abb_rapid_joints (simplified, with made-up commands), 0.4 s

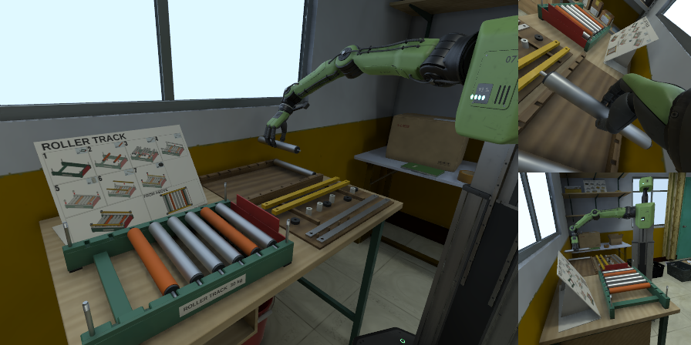R joints -57 99 46 57 80, 337 -669 166, -7 -1 -100, 92 39 -6, 26, tips 16 27 124, 22 67 125, 4 68 125, -12 67 122. Torso joints 755. Base. Camera 735 420 445, -26 -90 -34, -96 27 4
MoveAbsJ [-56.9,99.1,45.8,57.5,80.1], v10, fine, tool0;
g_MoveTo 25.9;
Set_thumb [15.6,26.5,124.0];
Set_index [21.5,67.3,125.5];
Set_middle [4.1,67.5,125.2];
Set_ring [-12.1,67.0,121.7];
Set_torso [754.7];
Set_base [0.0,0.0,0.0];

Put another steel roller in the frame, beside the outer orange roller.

MoveAbsJ [-57.4,108.2,55.7,44.5,93.7], v300, fine, tool0;
g_MoveTo 11.4;
Set_thumb [15.4,54.6,114.0];
Set_index [20.1,50.1,120.3];
Set_middle [4.7,60.3,122.0];
Set_ring [-11.7,61.9,120.2];
Set_base [-0.2,0.0,0.0];
